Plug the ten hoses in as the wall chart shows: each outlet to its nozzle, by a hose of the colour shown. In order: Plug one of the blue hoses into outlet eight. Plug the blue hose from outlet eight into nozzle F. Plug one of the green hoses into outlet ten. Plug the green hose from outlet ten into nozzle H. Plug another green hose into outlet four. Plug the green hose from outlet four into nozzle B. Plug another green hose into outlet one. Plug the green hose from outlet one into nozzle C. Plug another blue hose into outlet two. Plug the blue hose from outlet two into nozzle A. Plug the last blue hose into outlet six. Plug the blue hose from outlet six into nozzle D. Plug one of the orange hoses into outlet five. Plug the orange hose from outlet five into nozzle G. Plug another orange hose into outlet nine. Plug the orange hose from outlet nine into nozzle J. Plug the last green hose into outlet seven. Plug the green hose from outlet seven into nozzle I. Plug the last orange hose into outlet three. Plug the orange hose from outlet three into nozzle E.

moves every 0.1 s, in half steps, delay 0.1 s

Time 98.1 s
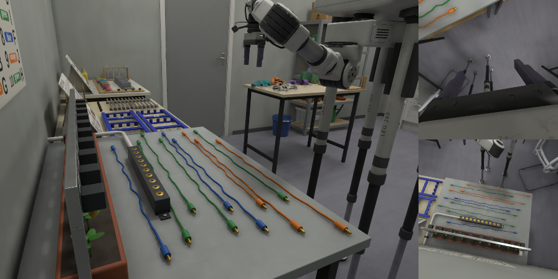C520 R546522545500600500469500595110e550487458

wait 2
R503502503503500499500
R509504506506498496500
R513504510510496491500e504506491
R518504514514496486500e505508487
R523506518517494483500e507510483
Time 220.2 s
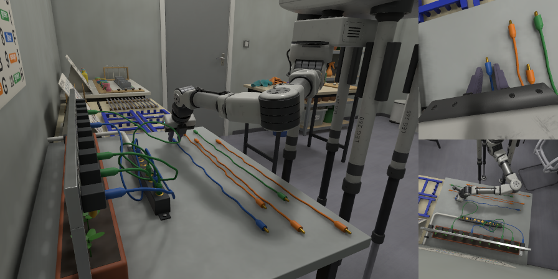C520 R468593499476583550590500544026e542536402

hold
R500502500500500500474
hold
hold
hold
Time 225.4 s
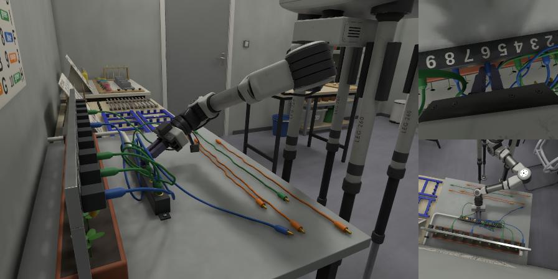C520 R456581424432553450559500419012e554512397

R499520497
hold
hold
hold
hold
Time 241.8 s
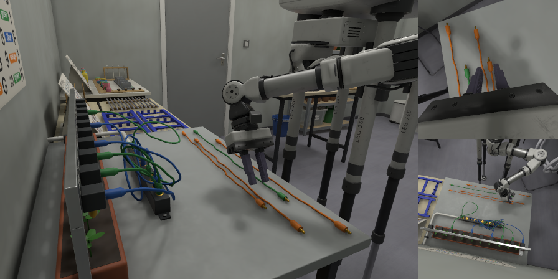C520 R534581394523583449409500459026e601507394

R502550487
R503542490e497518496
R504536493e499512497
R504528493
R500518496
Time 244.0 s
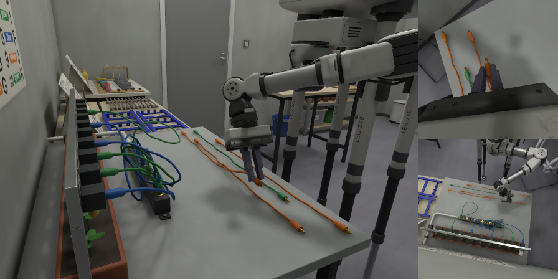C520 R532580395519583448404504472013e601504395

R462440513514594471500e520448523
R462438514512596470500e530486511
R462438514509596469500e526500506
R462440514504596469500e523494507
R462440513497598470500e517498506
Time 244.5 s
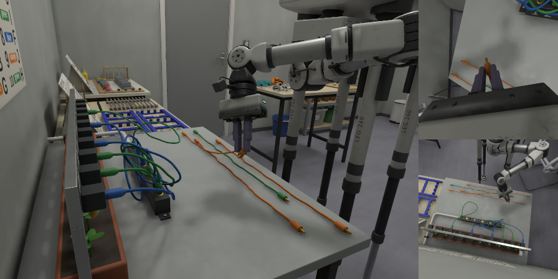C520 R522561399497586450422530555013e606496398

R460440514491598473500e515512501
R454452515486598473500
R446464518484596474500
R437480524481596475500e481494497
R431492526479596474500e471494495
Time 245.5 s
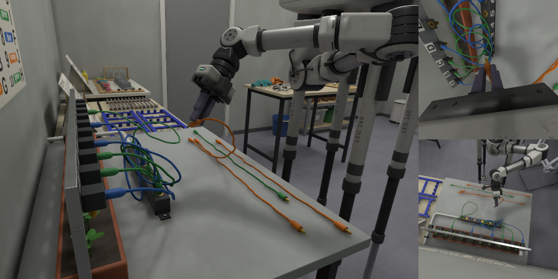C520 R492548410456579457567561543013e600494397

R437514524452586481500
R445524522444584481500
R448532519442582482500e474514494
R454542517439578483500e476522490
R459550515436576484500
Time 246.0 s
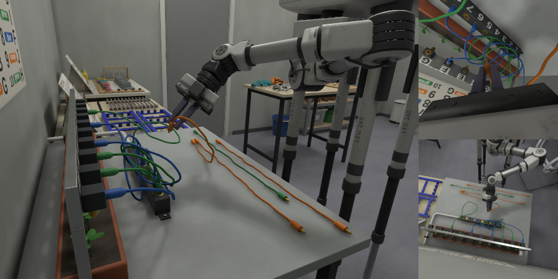C520 R477553415438568461578548460013e591496395

R463554515435574488500
R464556514438570490500
R462558506451556491500
R456560498463540493500
R457554492480522495500
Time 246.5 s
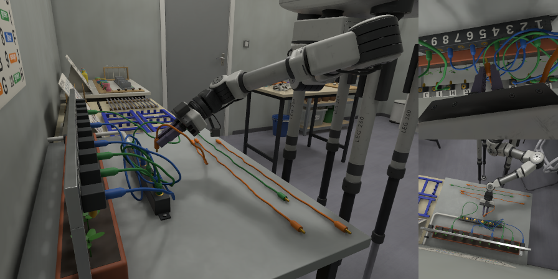C520 R467567418424557469542506409013e584499394

R463542489
R478524491
R489512495500500500500
hold
hold
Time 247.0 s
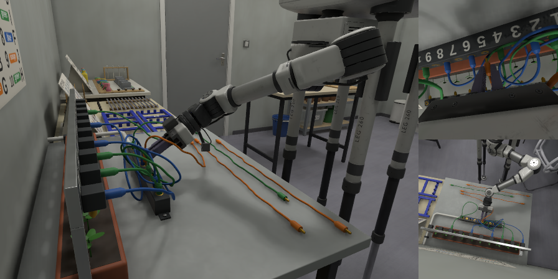C520 R460575416423557471536500407013e577504393

hold
R500500500
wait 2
R500504500
R501508503497500501500
R501514503
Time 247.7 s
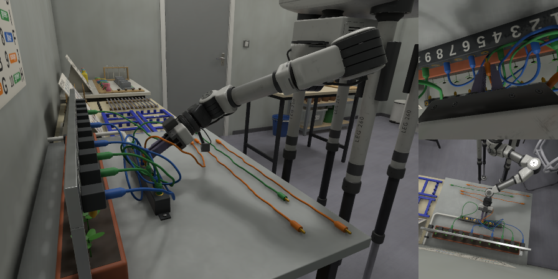C520 R460575416423557471536500407013e577505393

R501518503498500499500
R500520500
R500520500
R500520500
R500522500
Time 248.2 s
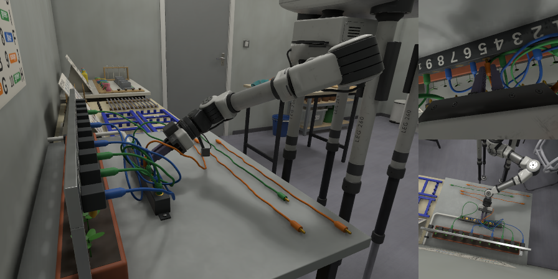C520 R460579417423556470536499407013e576508393

R500520500
R501522498
R501524498
hold
hold
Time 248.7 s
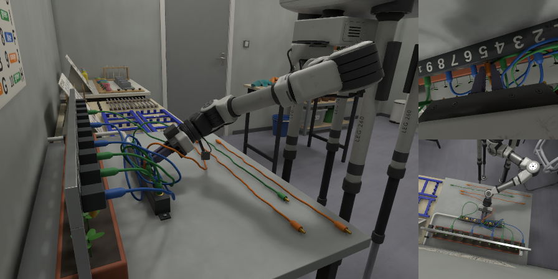C520 R460581417422555469536499407013e576512392

R500518500
hold
hold
R500502500501500498500
R500504500502500496510
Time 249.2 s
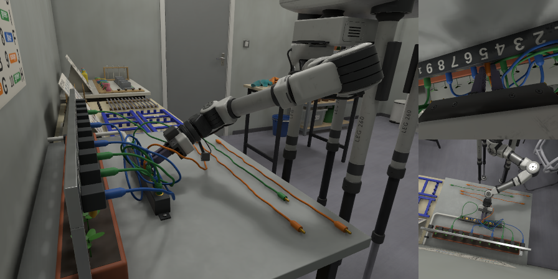C520 R460581417422555469536499407013e576512392

R502504501502500496509
hold
hold
hold
hold
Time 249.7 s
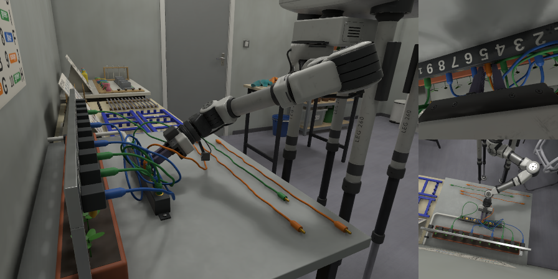C520 R460582417423556470536499407022e576511392

R502496501
R517478506
R533456514501498498500
R549428527510492494500
R552410539521482488500e533418519
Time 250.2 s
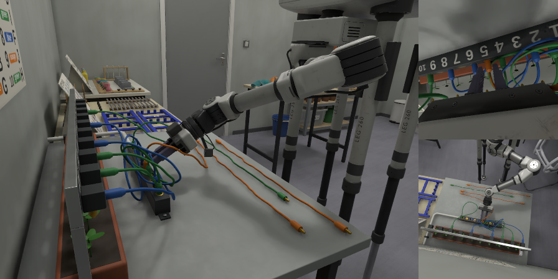C520 R464578418423556470536499407022e578507393

R542408550536470482500e515450514
R527414558546460474500e489498499
R521422571557454470500e459516498
R525432595566448466500e435502506
R530450620570444463500e420488514
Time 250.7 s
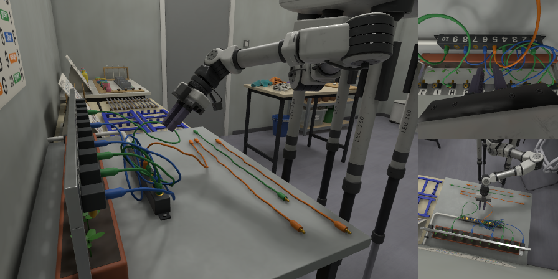C520 R472558429439574471557516420022e579498395

R531472640570442461500e409494517
R531496649570440461500e412512515
R531516649573440460500e424536509
R528540639573440460500e442562500
R522568622573440460500e462588492
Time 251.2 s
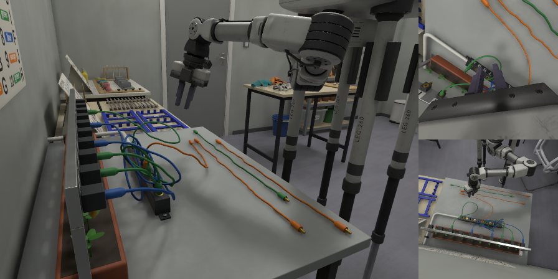C520 R480551464476597507595525479022e560499398

R516594604570442463500e481610488
R511608586562448468500
R508604564548462475500
R506584543528478485500e503578499
R502556523512490495500e498540504
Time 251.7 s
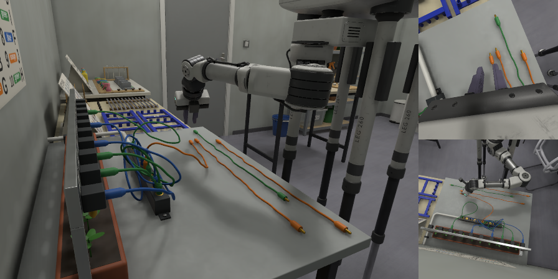C520 R484572488490585552596494529022e555525396

R501530512e496512503
R500512504e500506500
hold
hold
hold
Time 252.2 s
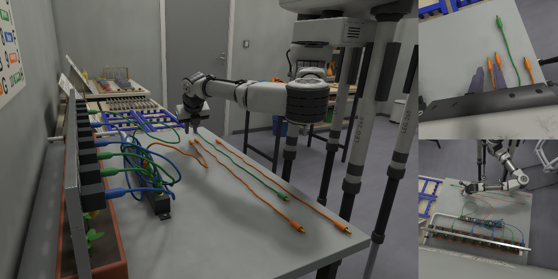C520 R485580492490583556594490532022e555530396

hold
hold
R499524506500502500500
R499544511
R499552515
R498544513
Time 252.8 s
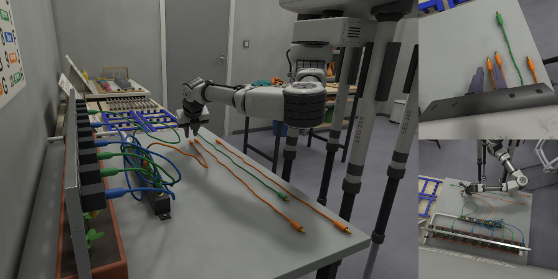C520 R485586493490583556594490531022e554533397

R499536511500502500500e491512505
R501530507
R500518504500500500500
hold
hold
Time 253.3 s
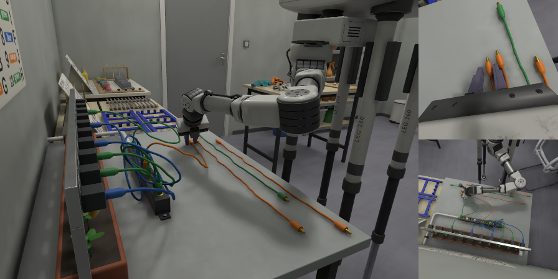C520 R485593495491582556595490531021e552536398

R500502500500500500479
hold
hold
hold
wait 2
R499476493
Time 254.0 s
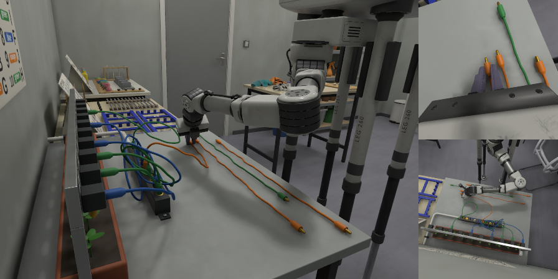C520 R485593495491582556595490531013e552536398

R498448486500498500500
R489414472498488499500e518448486
R479392465498472499500e522430486
R461380456497450501500e529416487
R447380449496430503500e530404493
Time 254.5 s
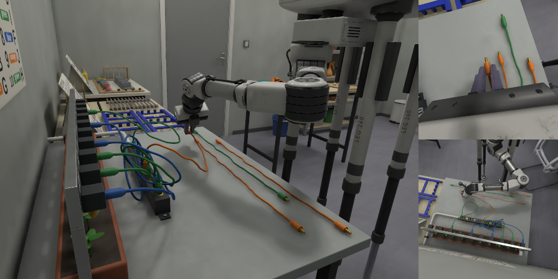C520 R482578490486583554591490539013e555527396

R433388438494416504500e523388503
R425404427494412504500e515386514
R411426414494410504500e500394522
R402454400495408502500e481414529
R398480394494412504500e462462523
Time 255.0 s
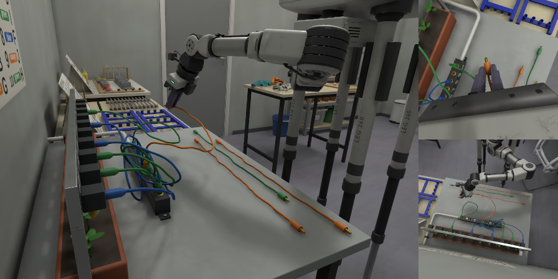C520 R465552473454584528545495589013e560501397

R398498391494416504500e444492524
R398506391494418504500e435496528
R402508396494422504500e428486538
R414510413495440502500e434496534
R425516434497460501500e444508528
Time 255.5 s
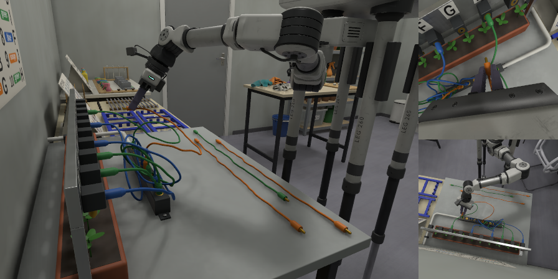C520 R440550446446583487474499597013e546495405

R440520455497480501500e456516521
R454520471497492501500e469518514
R472514484500498500500e481514506
R486508493
hold
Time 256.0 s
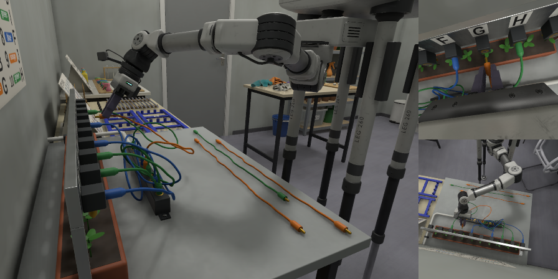C520 R426553435450583475456500590013e536498410

hold
R500502500
hold
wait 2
R498500499
R493500496
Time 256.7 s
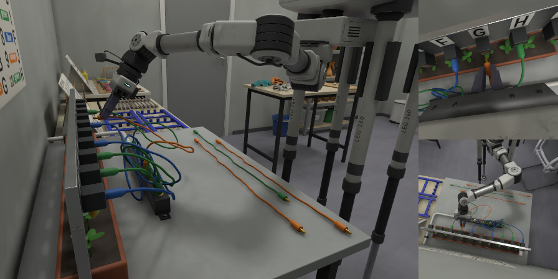C520 R426554435450583476456500590013e536498410

R486500493501502498500
R480500490
R478500491
R479500492
R478502489
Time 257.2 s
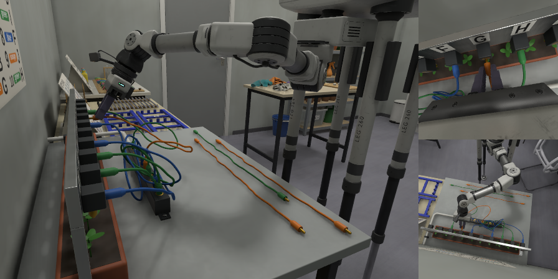C520 R422554433451584477457500590013e533500411

R482502491
R483502489
R483502489
R487502491
R485502490
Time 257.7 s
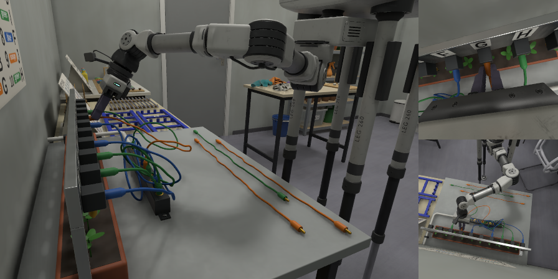C520 R420554432451584477457500590013e532501412

hold
R484502488
hold
hold
R500502500498500504500
R502500501497500505510
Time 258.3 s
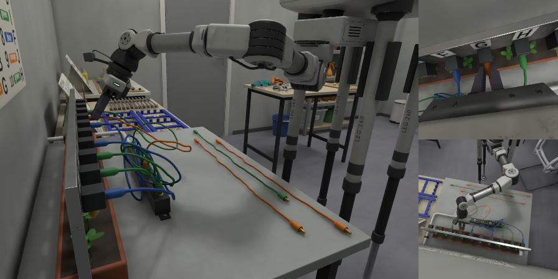C520 R420554432452585477457500590013e531501412

R502500501498500504508
hold
hold
hold
hold
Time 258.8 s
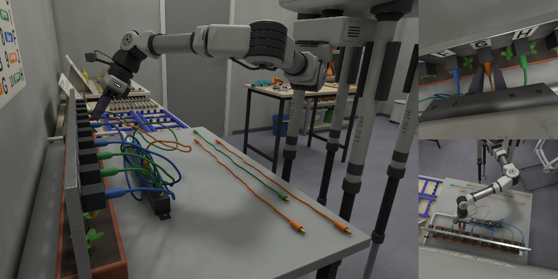C520 R421554432450583476457500590021e532501411

R504496502
R516482508
R535466515499498502505
R564452514499494502500
R590452502500486500500e559478471
R609468474501474498500e574486463
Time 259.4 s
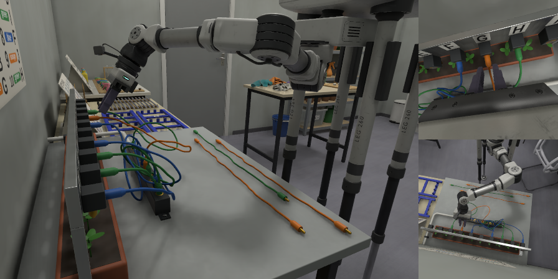C520 R425549434450583476456500590021e537497409

R618492447501462498500e583488463
R624506430501456498500e587496463
R627508429500456500500e588518461
R627508429500456500500
R625508428499454497500
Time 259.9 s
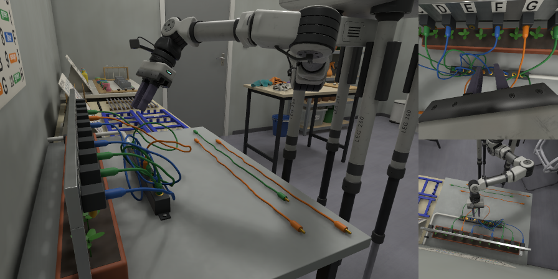C520 R454544425458583463434499575026e558496400

R625506428499454497500e595492484
R626506431501454498500e599492489
R628508430501454498500e604494493
R628508431501454498500e600496500
R628508431498456499500e604498507
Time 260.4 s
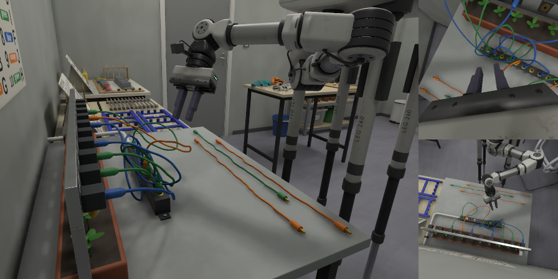C520 R485546407475583450410499545026e583496395

R628506431498456499500e606500512
R628506431501454498500e601504517
R627510433501454498500e599490526
R623524436501452498500e588490530
R619542440498452499500e576502526
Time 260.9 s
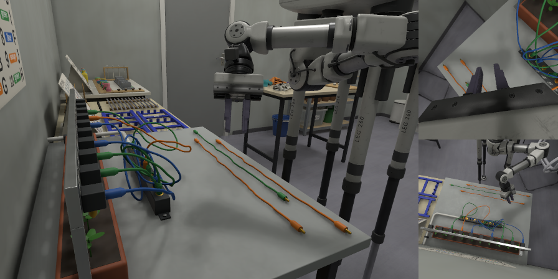C520 R520548389497583444400499504026e609496399

R604570449500452500500e556528514
R586594458500454500500e535542502
R567610464501460498500e512550493
R552610472499468497500e505552489
R533590478498480499500e503546490
